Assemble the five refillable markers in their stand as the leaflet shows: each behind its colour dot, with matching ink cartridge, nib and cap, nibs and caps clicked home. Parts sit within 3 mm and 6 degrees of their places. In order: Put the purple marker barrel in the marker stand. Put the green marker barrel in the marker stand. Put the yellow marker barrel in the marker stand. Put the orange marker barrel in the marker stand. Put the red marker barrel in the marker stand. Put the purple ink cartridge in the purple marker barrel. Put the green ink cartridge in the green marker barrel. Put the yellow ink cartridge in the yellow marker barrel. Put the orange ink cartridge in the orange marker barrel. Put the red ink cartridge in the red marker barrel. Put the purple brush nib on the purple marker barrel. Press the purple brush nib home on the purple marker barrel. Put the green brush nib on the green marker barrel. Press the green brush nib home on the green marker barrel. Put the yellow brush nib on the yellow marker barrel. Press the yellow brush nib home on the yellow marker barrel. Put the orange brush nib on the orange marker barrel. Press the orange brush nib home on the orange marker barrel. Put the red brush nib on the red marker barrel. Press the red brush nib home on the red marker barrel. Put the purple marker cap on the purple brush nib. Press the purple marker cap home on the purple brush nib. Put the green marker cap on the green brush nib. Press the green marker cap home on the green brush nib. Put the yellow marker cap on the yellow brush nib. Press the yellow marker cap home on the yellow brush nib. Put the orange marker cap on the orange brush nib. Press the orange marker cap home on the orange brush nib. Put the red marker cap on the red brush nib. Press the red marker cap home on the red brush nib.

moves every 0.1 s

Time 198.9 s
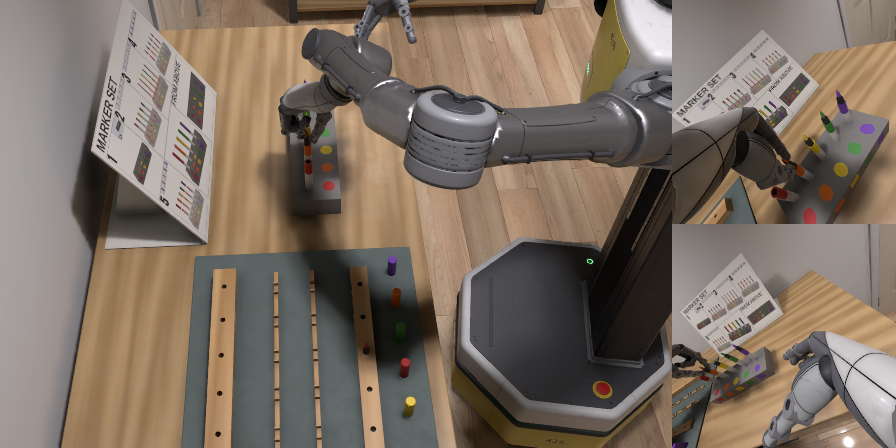C552 R524754568491543410411538527104t509490633i525612635m506613635r489613631e618717661 L485753498499600500595501469001t516462635i517438636m507453580r489456572e536671413

Lt501488496i502513495m500500497r500500497
Lt501484494i502515494m500500496
Lt501485495r500500497
L501501499t501486495m500500497r500500497
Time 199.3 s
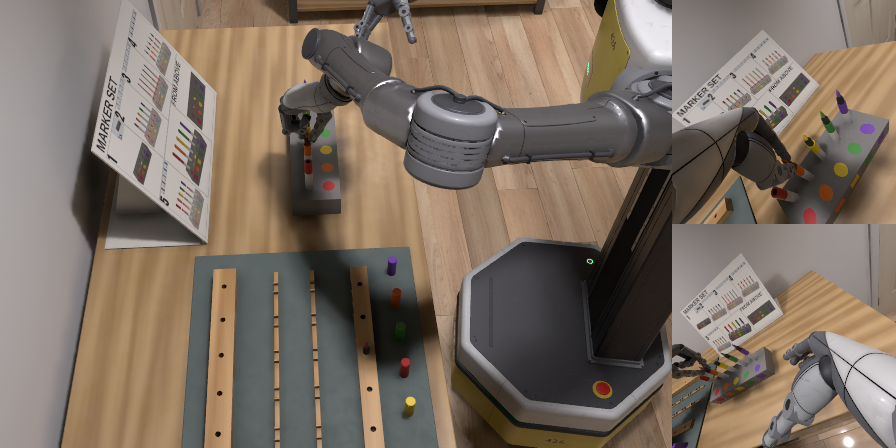C552 R524754568491543410411538527104t509490633i525612635m506613635r489613631e618717661 L485753498499600500595501469000t517460634i518441635m507453576r489456568e536671413

L501502499t501486495m500500497r500500497
L501504499t501486495m500500497r500500497
L501507499t501486495m500500497r500499497
L501509498t501487495m500500497r500499497
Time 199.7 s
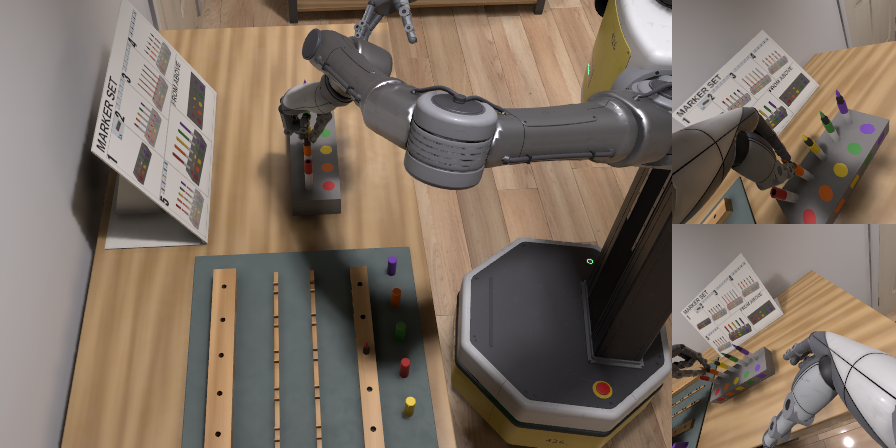C552 R524754568491542410411538527104t509490633i525612635m506613635r489613631e618717661 L485754498499600500595501469000t517460634i518441635m507453573r489456564e536671413

L501510498t501487495m500500497r500499497
L501510498t501486495m500500497
L501510498t501486496m500499497r500499498
L501507498t501486496
